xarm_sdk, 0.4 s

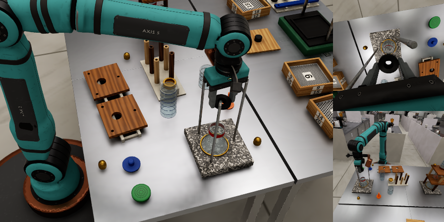R 517 -357 244, 0 0 -100, -96 26 0, 53. Base. Camera -37 -847 1008, 39 54 -75, 81 -59 0
arm.set_servo_cartesian([516.8, -356.7, 244.1, 179.9, -0.1, -105.4])
arm.set_gripper_position(407)
base.move(0.0, 0.0, 0.0)

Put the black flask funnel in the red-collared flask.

arm.set_servo_cartesian([516.2, -356.7, 161.3, 180.0, -0.1, -105.3])
arm.set_gripper_position(310)
